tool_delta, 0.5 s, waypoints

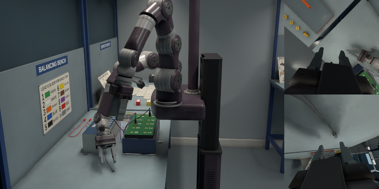R -171 643 1310, 19 71 -68, 96 -1 26, 50. L -104 357 1112, -23 97 -11, -48 -1 88, 50. Base. Camera 696, 0 24 97, 100 2 0

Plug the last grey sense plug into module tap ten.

R504505504502500502482 L500500500500500500500 B500500500
